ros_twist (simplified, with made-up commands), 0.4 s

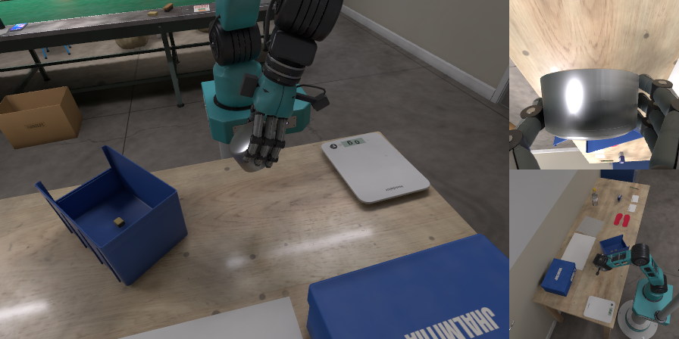R 442 -41 1039, -1 -36 -93, 100 -5 1, 79, tips 0 -50 121, 19 44 123, 0 44 123, -19 40 123. Camera 869 -121 1360, -74 13 -66, 22 97 -5

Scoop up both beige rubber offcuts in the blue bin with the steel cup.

twist: {linear: {x: -0.042, y: -0.217, z: 0.045}, angular: {x: 0.36, y: -0.06, z: -0.58}}
gripper: {position: 0.064}
thumb: {thumb_x: 0.000, thumb_y: 0.000, thumb_z: 0.000}
index: {index_x: 0.000, index_y: 0.000, index_z: 0.000}
middle: {middle_x: 0.000, middle_y: 0.000, middle_z: 0.000}
ring: {ring_x: 0.000, ring_y: 0.000, ring_z: 0.000}
